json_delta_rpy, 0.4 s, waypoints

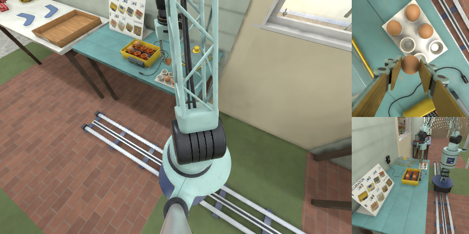R 461 -518 135, 0 0 -100, 69 72 0, 42. Base. Camera 12 153 736, 24 -43 -87, -87 -50 0

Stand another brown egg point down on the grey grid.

{"arm": {"position": {"x": 152.5, "y": -54.7, "z": 6.9}, "rotation": {"roll": 0.1, "pitch": 0.1, "yaw": -0.5}, "grip": 0.22}, "base": {"forward": 0.0, "left": 0.1, "turn_left": 0.0}}
